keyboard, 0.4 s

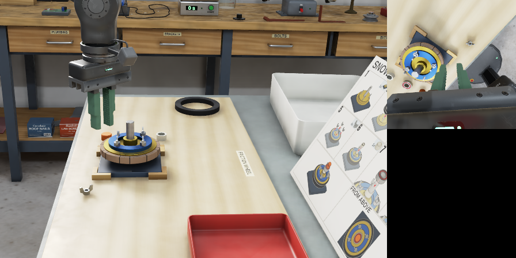R -163 359 931, 0 100 0, -67 0 -74, 20. Base. Camera 500, 1 37 93, 100 -4 0

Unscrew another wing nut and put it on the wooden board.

> d14 f2 w33 e43
